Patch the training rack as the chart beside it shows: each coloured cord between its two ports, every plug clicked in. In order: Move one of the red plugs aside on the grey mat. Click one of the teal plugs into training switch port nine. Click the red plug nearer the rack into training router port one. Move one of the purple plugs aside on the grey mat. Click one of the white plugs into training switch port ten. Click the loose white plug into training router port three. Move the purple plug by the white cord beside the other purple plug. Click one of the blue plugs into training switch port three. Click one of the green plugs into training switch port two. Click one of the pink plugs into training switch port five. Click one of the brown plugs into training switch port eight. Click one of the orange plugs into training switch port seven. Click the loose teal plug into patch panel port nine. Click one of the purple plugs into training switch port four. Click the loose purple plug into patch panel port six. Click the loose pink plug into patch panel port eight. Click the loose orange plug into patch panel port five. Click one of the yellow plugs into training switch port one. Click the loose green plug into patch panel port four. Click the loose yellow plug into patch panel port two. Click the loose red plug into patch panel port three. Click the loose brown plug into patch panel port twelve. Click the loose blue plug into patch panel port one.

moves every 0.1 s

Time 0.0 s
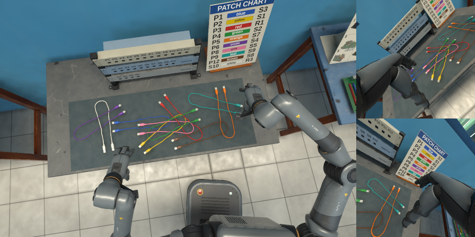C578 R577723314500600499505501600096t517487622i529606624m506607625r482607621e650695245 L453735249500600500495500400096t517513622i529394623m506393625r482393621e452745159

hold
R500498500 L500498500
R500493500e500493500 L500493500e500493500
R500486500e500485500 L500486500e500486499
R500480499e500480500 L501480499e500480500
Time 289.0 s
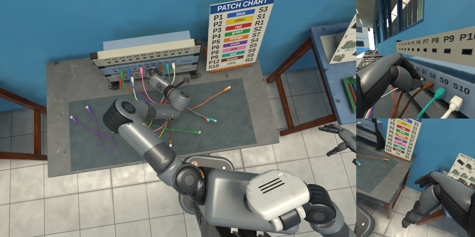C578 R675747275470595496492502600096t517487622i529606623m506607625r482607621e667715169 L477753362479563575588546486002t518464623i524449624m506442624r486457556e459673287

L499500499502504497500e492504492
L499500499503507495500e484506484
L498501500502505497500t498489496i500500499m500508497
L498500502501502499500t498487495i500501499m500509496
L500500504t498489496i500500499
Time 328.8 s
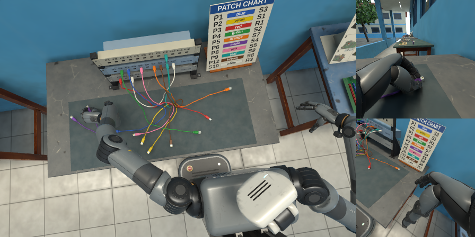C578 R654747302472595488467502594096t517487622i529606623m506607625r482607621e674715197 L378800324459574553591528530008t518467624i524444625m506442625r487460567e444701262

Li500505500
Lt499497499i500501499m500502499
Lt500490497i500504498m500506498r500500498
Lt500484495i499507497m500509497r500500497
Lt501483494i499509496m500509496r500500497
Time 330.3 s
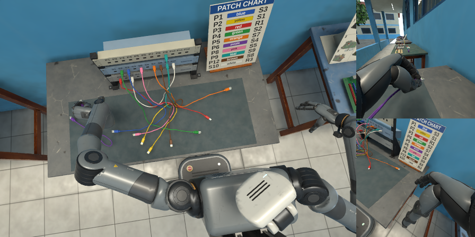C578 R654747302472595488467502594096t517487622i529606623m506607625r482607621e674715197 L382767325465574557594528520002t519463623i524448623m506441625r487459557e437676246

L519452520500506500500t500485495i500502499m500512494r500499499
L525456518500506500500t500486495r500499499
L534464516500506500500
L542472514501506500500
L548481514501506500500
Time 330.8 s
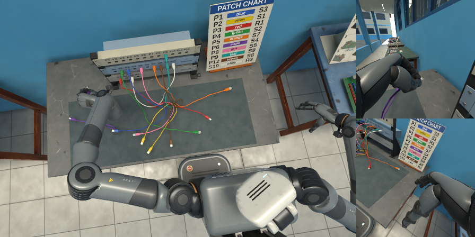C578 R654747302472595488467502594096t517487622i529606623m506607625r482607621e674715197 L400747334472574561595528510002t519463623i524448623m506441625r486457556e437668236

L552489514500506500500
L553495513500506500500
L553498511500505500500
L554499505500505500500t499488496i500501500
L554500499500506500500t499490497i500500501m500511495
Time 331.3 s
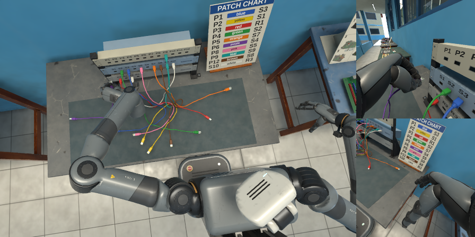C578 R654747302472595488467502594096t517487622i529606623m506607625r482607621e674715197 L429745339478574563596529500002t519463623i524448623m506441625r486457556e438667241

L554501497500506500500e505495514
L553503499500506500500t499488496i500501500
L542508515500506500500t499486495i500502499m500512494
L530514531499506500500t498490497i500500499m500510495e517502540
L515516536e517503537
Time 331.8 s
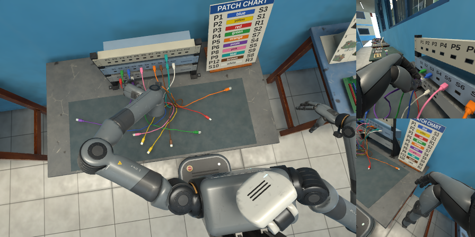C578 R654747302472595488467502595096t517487622i529606623m506607625r482607621e674715197 L452749347485574565595529489003t518463623i524447624m506441625r486457556e443666255

L504512531500502500500t499489496i500501499m500511494e513505526
L498507519t499487495i500502500m500512494
L497503508t500485494m500513493
L499501502t499487495i500501500m500512494
Lt499491497i500499500m500511495
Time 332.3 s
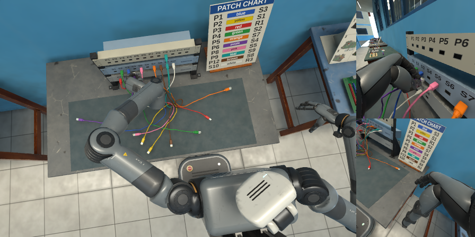C578 R654747302472595488467502594096t517487622i529606623m506607625r482607621e674715197 L452752354485574565595529488002t518463623i524448624m506442625r486457556e447668263

L500500501
Lt499490497
hold
hold
hold
L501501502502501503500
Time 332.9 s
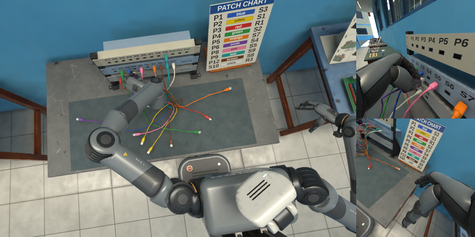C578 R654747302472595488467502594096t517487622i529606623m506607625r482607621e674715197 L452752355485574565595529488003t518464623i524447624m506442625r486457556e447668263

L502502505504501507500
L503503506506501509500
L503503506506501509500
L501502504504501506500
L500501502503500504500
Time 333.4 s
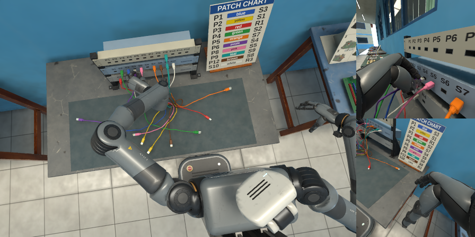C578 R654747302472595488467502594096t517487622i529606623m506607625r482607621e674715197 L452753358478566572590542489003t518464623i524447624m506442625r486457556e450671269

hold
L500500500
hold
hold
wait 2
L501499500499500500500
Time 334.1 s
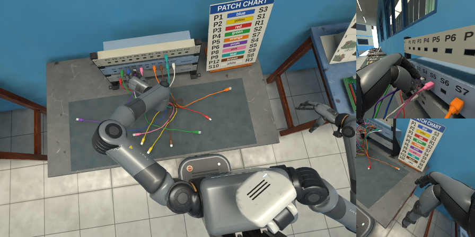C578 R654747302472595488467502594096t517487622i529606623m506607625r482607621e674715197 L452753358476565573589544490003t518464623i524447624m506442625r486457556e451672269

L501499501499500499500
L500499501499500499500
L499499502
L499499503
L500500504
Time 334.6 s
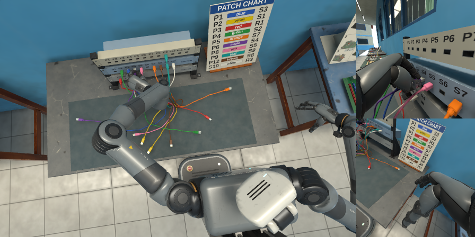C578 R654747302472595488467502594096t517487622i529606623m506607625r482607621e674715197 L452753359477566572590543489003t518464623i524447624m506442625r486457556e451672269

L499501505
L499501506t499493497i500503499m500508496
L500501506t499493498i500502500
L500501506t499491497i500502499m500508496
L499501506t500488496i500502499m500509496
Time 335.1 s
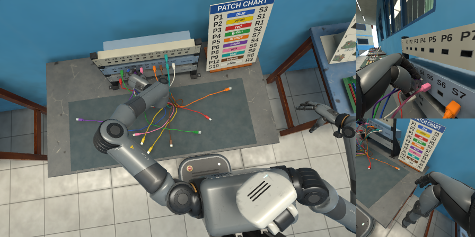C578 R654747302472595489467502594096t517487622i529606623m506607625r482607621e674715197 L452753361477566572590543490004t518465623i524447624m506442624r486457556e452672270

Lt500486496i500503499
L500501503t500485495i500504498m500510495
L500502504t500484494i500505498m500511495
R500500501 L500502504
hold
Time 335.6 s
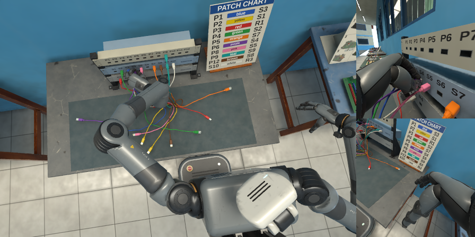C578 R654747301472595489467502594096t517487622i529606623m506607625r482607621e674715197 L452753361477566572590543490003t517464623i524448623m506442624r486457556e452673271

Lt500488496i500504499m500509496
L499502503t500496499i500501500m500503499
Lt500501500i500499500m500499500
Lt500501500i500498500m500499500
Lt500502500i500497500m500498500
L500501502t500503500i500497500m500498500
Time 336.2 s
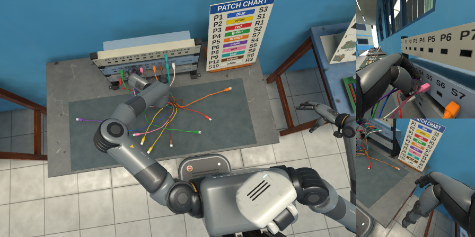C578 R654747302472595488467502595096t517487622i529606623m506607625r482607621e674715197 L452753361477566572590543490006t517465623i524446623m506440625r486457556e452673271

Lt500507500i501491500m500495500r500501502
Lt500508501i501491501m500494500r500501505
Lt500509501m500494500r500502506
Lt500509501i500495501r500502506
Lt500510501i500495501m500496500r500501505
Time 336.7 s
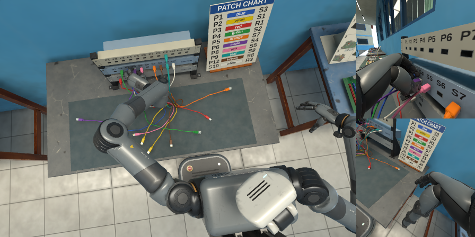C578 R654747302472595488467502595096t517487622i529606623m506607625r482607621e674715197 L452753361477566572590543489016t516469623i525439624m506435624r487460562e452672271

Li501494502m500497501r500500504
L501501501t501509501
L502500500t501509502i501494502
L501501499501500500500t502508502i501494501
L501504495509500500500t502508502
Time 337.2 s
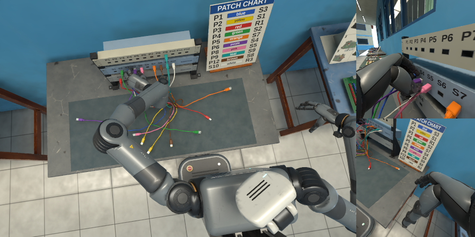C578 R654747302472595488467502594096t517487622i529606623m506607625r482607621e674715197 L452753361477564573590544490023t516474623i525433625m506434624r487460566e452672270

L503508489517500500500e512503514
L503512486521500499500t502506501i500501499m500498501e529497528
L502511488521500499500t500505501i500503499e535499531
L502506491514500500500t498503500m500502500e525502521
R500500500 L502503494507500500500t497502500i500502500e513504511
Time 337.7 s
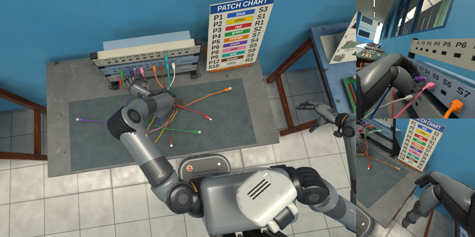C578 R655747302472595488467502595096t517487622i529606623m506607625r482607621e674715197 L453755356478538590590544504025t519475624i525434625m506433625r487460566e463673281

Lt497501500m500503499
Lt497501500r500500501
Lm500501500
Lt498500500
L500501500t499497500i500503500m500502500
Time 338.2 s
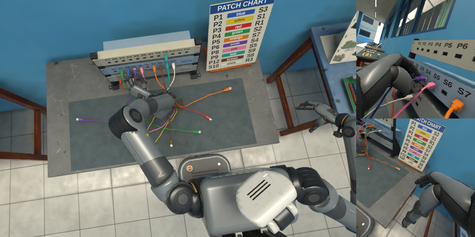C578 R654747302472595488467502595096t517487622i529606623m506607625r482607621e674715197 L453756355478537590590544504023t516474624i525435625m506435625r487460567e464673282

L498502498t500493500i500505500m500505500
L497502496500499500500t501493500i500505500m500505500
Lt501493500i500505500m500506500
Lt500494500i500505500m500506500
Lt500494500i499505500m500506500
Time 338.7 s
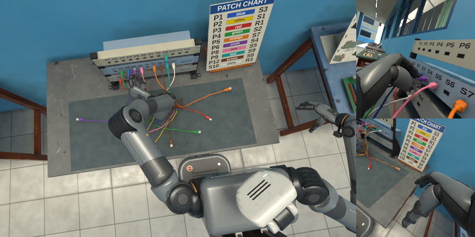C578 R654747302472595488467502594096t517487622i529606623m506607625r482607621e674715197 L452756354477537590590544505006t517464624i524442625m506441625r487460567e463673282

Lt500494499i500501499m500507499
Lt500494499i500500499m500507499
Lt500494499m500506499
L500500501t500495500m500505500
L499499502t501494498i500504499m500503499r500500499
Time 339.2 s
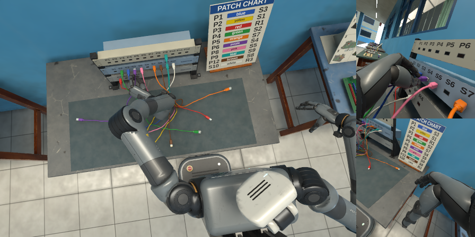C578 R654747302472595488467502594096t517487622i529606623m506607625r482607621e674715197 L452756354477537590590544505000t516459624i525441625m506450625r487460567e463674282

L499500503t501492497i500505499m500503498r500500498
L499500505t501492497i500505499m500504498r500500497
L500500508
L500500511m500503499
L499501514
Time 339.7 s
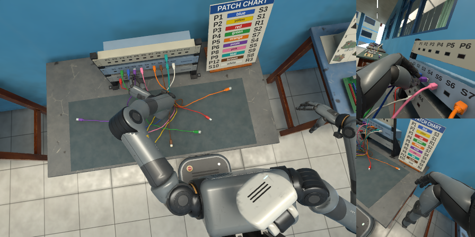C578 R654747301472595489467502594096t517487622i529606623m506607625r482607621e674715197 L452756355476537590590544506000t516459624i524443625m506451624r487460564e464674282

R500501502 L499502517
L499503519i500504499
L500503521500502500500
R499501505 L502503521
L503503521
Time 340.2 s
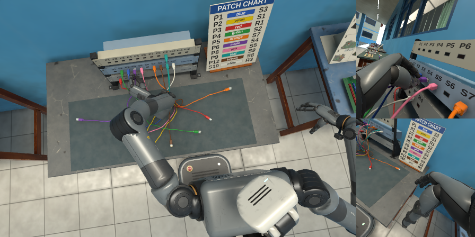C578 R654747300472595489467501594096t517487622i529606623m506607625r482607621e674715197 L452756355475537590590544507000t515459624i524443624m506452624r487460564e464675282

L502503518
R500503506 L501502514
L500502513
L500502513
R499501504 L500502513
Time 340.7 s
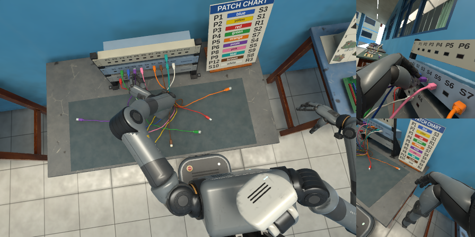C578 R655747300472595489467502594096t517487622i529606623m506607625r482607621e674715197 L452756355476537590590544506000t515459624i524443625m506452624r487460564e464674282

R499501505 L500502513
L500502513
R499501505 L500502512
L499502512
L500502512500501500500
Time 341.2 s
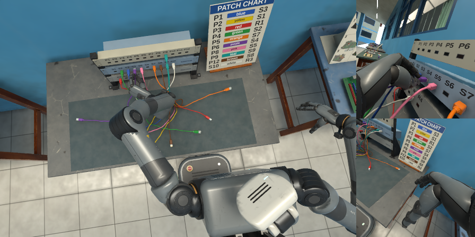C578 R655747301472595489467502595096t517487622i529606623m506607625r482607621e674715197 L452756355476537590590544506000t515459624i524443624m506452624r487460564e464674282

L502501509
L504500506
L503501508
R500501502 L502501511r500500499
L500502515
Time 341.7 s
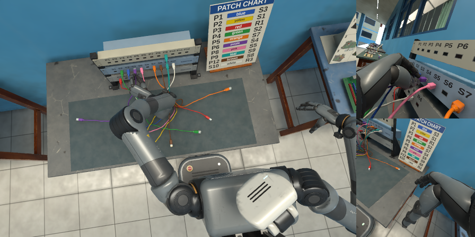C578 R654747301472595489467502595096t517487622i529606623m506607625r482607621e674715197 L453755356476537590590544506000t515459624i524443625m506452624r487460564e464674282

L499503519
L499504518
L501504519
L502504519
L503504519
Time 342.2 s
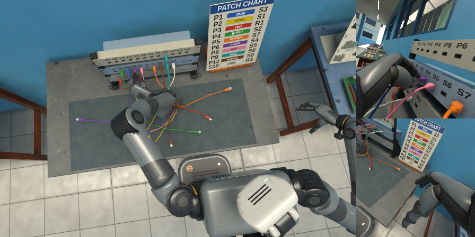C578 R654747300472595489467501594096t517487622i529606623m506607625r482607621e674715197 L452755356475536590589544507000t515459624i524443624m506452624r487460563e465675283

L502503515
R500502505 L500502510
L500502509
hold
L500501510
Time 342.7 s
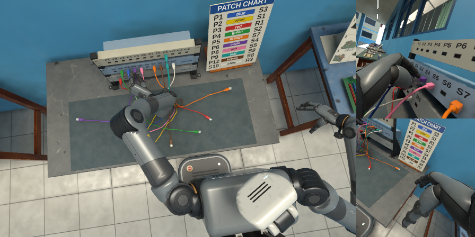C578 R655747301472595489467502595096t517487622i529606623m506607625r482607621e674715197 L453755356475537590589544506000t515459624i524443625m506452624r487460563e465674283

R499501504 L499501509
hold
L500502510
hold
L500502509t502497499i500501500m500497500r500500501
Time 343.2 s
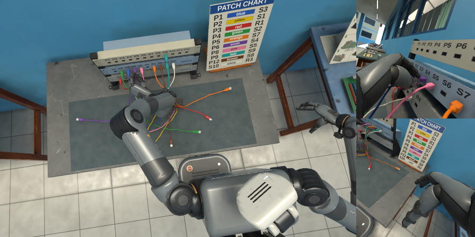C578 R654747301472595489467502595096t517487622i529606623m506607625r482607621e674715197 L453755356476537590590544506000t515459624i524443625m506452624r487460563e465674283

Lt502506500i500496500m500489501r500500502
L501501508t501512500i501493500m500483501r500500503
L501500506t501512500i501492500r500500503
L502497498i501491501m500493500
L504494489500500499500t500505500r500500502
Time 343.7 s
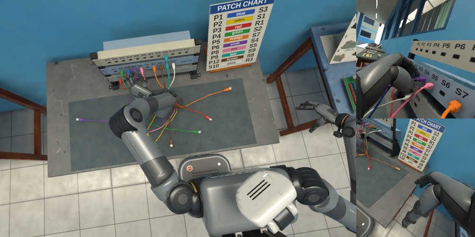C578 R654747302472595488467502595096t517487622i529606623m506607625r482607621e674715197 L453755356477537590590544505019t517470623i525434624m506435625r487460567e464673282

L507487474498493499500t500504500i500498501r500500501
L509481462496486498500i500501500
R500500499 L508478456495480497500t500501500i500502500r500500499
L505479455494477496500t500499500
L502485455494476496500
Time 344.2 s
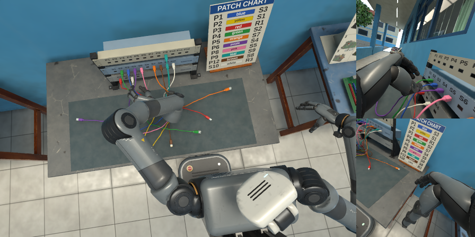C578 R654747302472595488467502595096t517487622i529606623m506607625r482607621e674715197 L456745334453546575586541530021t517472623i525435625m506435625r487460567e461665277

L500491453495475495500
L499495452495475495500
L498498453495475494500e494499494
L497500451496475494500e498494495
L497500452497475494500e499493495
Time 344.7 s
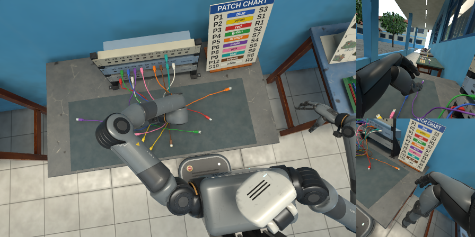C578 R654747302472595488467502594096t517487622i529606623m506607625r482607621e674715197 L454743307430557544569537562020t517472623i525435625m506435625r487460567e458663273

L496500452497475493500e494492490
L495500453497475493500e489494486
R500500499 L495500453498475493500e485497481
L496500455499477493500e483500478
L496500463499481494500
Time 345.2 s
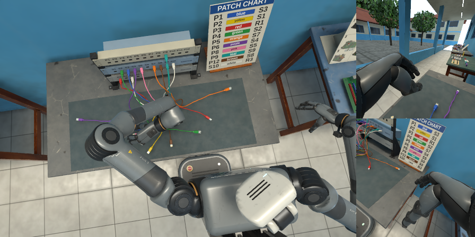C578 R654747302472595488467502594096t517487622i529606623m506607625r482607621e674715197 L452743281426567511541532585020t517472623i525435625m506435625r487460567e452660264

L497500473499486496500
L498500485500492498500
hold
L500500500500499500500
hold
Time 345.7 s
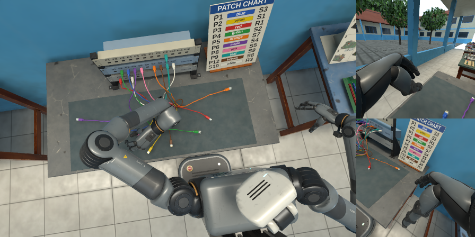C578 R654747302472595488467502594096t517487622i529606623m506607625r482607621e674715197 L452743276427569503533531589020t517472623i525435625m506435625r487460567e448661259

B500500499
B500500490
B500500473
R501500499 B500500453
L502499501 B500500441
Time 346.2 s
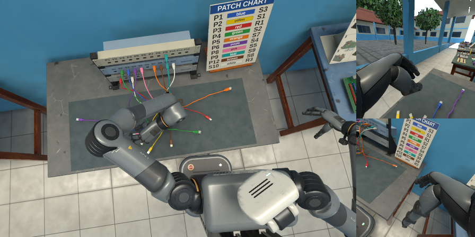C578 R662747293471595491476502597096t517487622i529606623m506607625r482607621e673715189 L458743286428569510542531585020t517472623i525435625m506435625r487460567e452661267

R502500499 B500500438
B500500441
B500500451
B500500468
R499500501 B500500487
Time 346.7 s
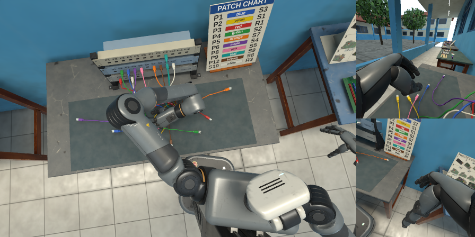C578 R676747273470595496494502600096t517487622i529606623m506607625r482607621e667715168 L474743303431569523556531577020t517472623i525435625m506435625r487460567e465661288

R499500502 L499501499
hold
L499500500
hold
hold
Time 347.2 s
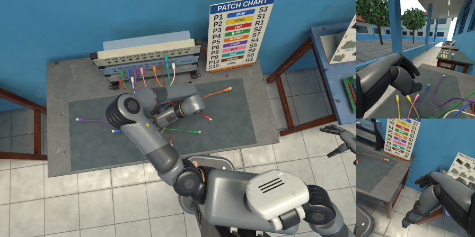C578 R675747274470595496494502600096t517487622i529606623m506607625r482607621e667715168 L473743302431569522556531577020t517472623i525435625m506435625r487460567e465661288

hold
hold
L490503501
L479507501500499500500
L467511502500497499500
L457514503500497499500
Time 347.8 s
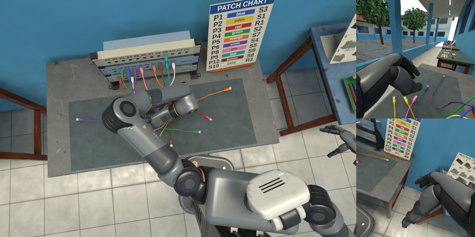C578 R676747274470595496494502600096t517487622i529606623m506607625r482607621e667715168 L465746303431569521554531578020t517472623i525435625m506435625r487460567e461662284

L452515503500497499500
L451515503500497499500
L451515503500497500500e479514476
L450515503500497500500e478519474
L449515502500497499500e481517475
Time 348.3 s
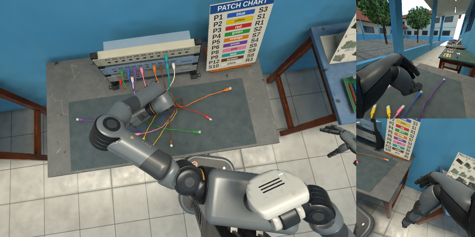C578 R676747274470595496494502600096t517487622i529606623m506607625r482607621e667715168 L439754305431570516550530581020t517472623i525435625m506435625r487460567e450668271

L449515502500497499500e487513482
L450516503500497500500e492509489
L451515504500497500500e495509494
L451515504500497499500
L451515503501497499500
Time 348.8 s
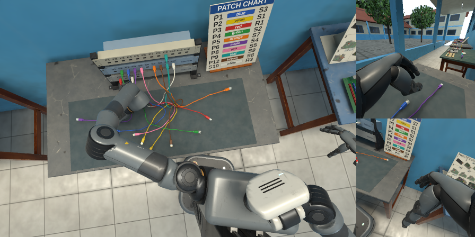C578 R676747274470595496494502600096t517487622i529606623m506607625r482607621e667715168 L412763306431571511545530584020t517472623i525435625m506435625r487460567e445674266

L451515504501498499500
L451515504500498499500e499514505
L452517504500497499500e501518510
L454521503500497499500e505520517
L460527504501498499500e507526520
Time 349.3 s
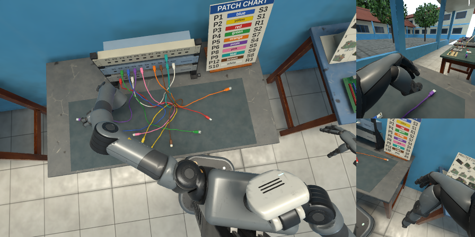C578 R675747274470595496494502600096t517487622i529606623m506607625r482607621e667715168 L386773307431572507540530587020t517472623i525435625m506435625r487460567e446682271

L467532504501498499500
L480532502
L492528501
L498519501500500500500
L500510500
